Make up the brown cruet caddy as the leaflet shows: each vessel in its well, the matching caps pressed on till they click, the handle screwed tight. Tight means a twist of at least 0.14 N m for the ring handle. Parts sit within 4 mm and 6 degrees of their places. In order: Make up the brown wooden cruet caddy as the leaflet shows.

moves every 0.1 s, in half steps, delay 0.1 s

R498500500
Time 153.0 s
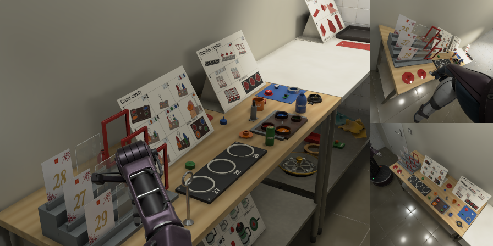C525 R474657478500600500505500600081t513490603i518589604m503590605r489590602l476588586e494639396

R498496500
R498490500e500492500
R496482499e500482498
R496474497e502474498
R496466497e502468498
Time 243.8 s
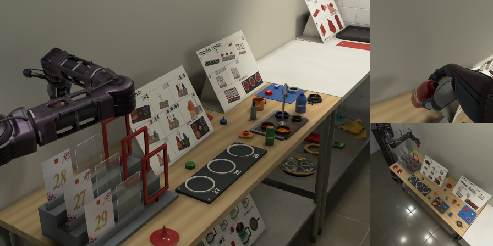C525 R396647606483599499489499599037t513513605i520562606m505564606r491535547l482535543e456614539

R477462480500468502500
R486478487498482502500
hold
hold
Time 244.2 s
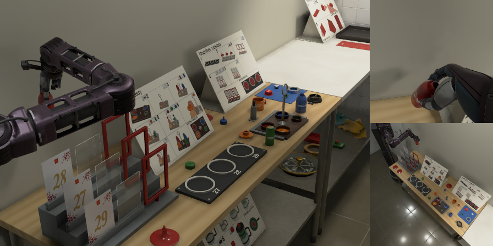C525 R392641602483598495469500595037t513513605i520562606m505564606r491535547l482535543e456613539

hold
hold
hold
R496500499
hold
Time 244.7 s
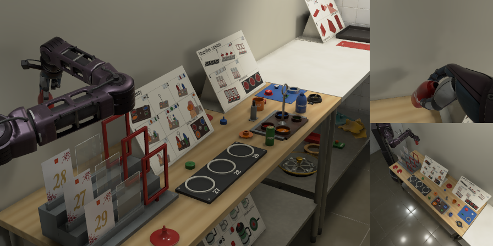C525 R392641602483598494469500595037t513513605i520562606m505564606r491535547l482535543e456613539

hold
hold
hold
B495497501
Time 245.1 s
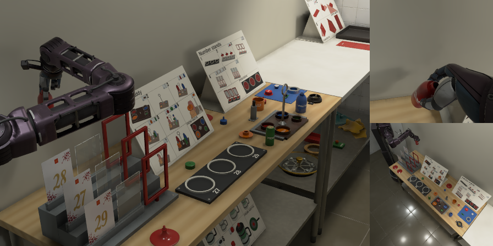C525 R392641602483598494469500595037t513513605i520562606m505564606r491535547l482535543e456613539

B487493503
B477487505
B468482507
B459477509
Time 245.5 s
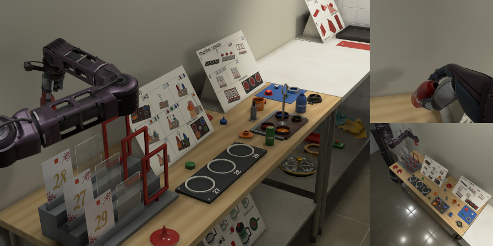C525 R396641598483598494468500595037t513513605i520562606m505564606r491535547l482535543e460613536

B452474511
B446470512
B443468512
R498498498 B440466513
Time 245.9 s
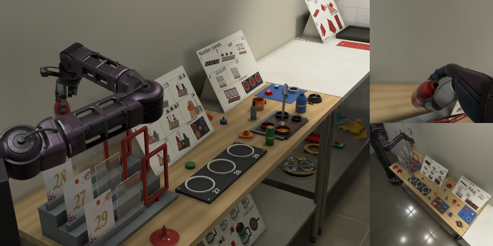C525 R410641584483598494465500594037t513513605i520562606m505564606r491535547l482535543e475613526

B439465513
B439466514
B441467513
B444469512
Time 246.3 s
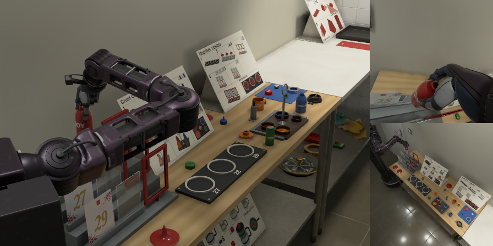C525 R429641569483598493462500592037t513513605i520562606m505564606r491535547l482535543e495613513

B449471511
B456475510
B463479508
B473485506
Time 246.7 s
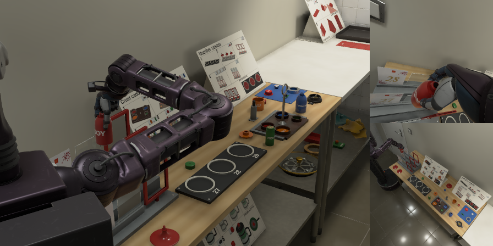C525 R444641556484598493459500591037t513513605i520562606m505564606r491535547l482535543e513613502

B481490504
B491495502
B494494502
B489487504
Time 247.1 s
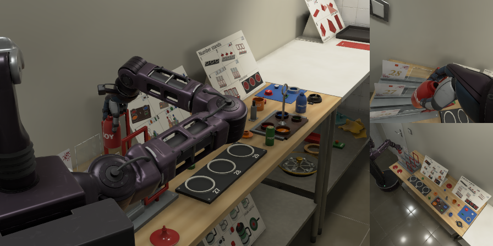C525 R449641552484598493458500591037t513513605i520562606m505564606r491535547l482535543e520613498

B479475508
B470465511
B464457513
B460452515
